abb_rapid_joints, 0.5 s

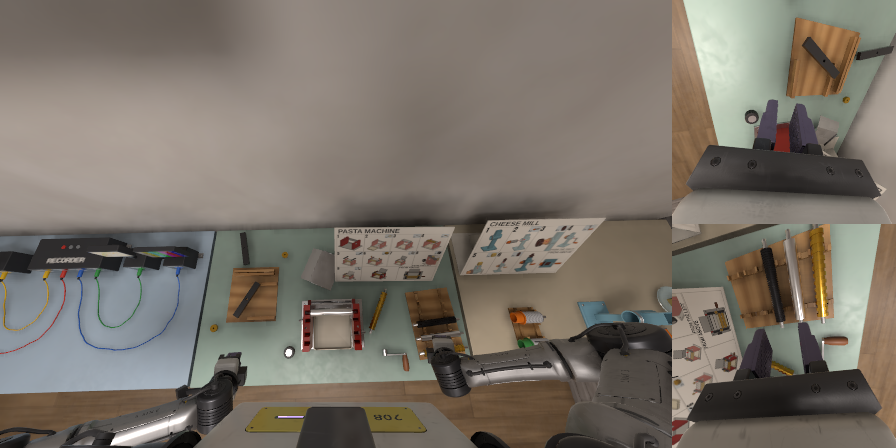R joints 32 59 -123 124 -5 -82 14, 113 -337 1067, 23 -32 -92, -97 -10 -21, 35. L joints -24 62 -65 131 -24 -77 -5, 77 305 1105, 32 21 -92, 95 -5 32, 18. Torso joints 752. Base. Head 0 69. Camera 216 0 1876, 36 0 -93, 0 -100 0
T_ROB_R: MoveAbsJ [31.6,58.5,-122.8,123.5,-5.3,-81.8,14.2], vmax, fine, tool0;
T_ROB_R: g_MoveTo 35.1;
T_ROB_L: MoveAbsJ [-24.3,61.8,-65.0,131.4,-23.5,-76.8,-4.7], vmax, fine, tool0;
T_ROB_L: g_MoveTo 18.3;
Set_torso [752.4];
Set_base [0.0,0.0,0.0];
Set_head [0.1,68.7];

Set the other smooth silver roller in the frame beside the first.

T_ROB_R: MoveAbsJ [27.2,61.7,-123.4,110.2,-10.4,-72.7,17.1], vmax, fine, tool0;
T_ROB_L: MoveAbsJ [-24.3,61.9,-65.0,131.5,-23.6,-77.0,-4.7], vmax, fine, tool0;
Set_head [0.3,68.7];
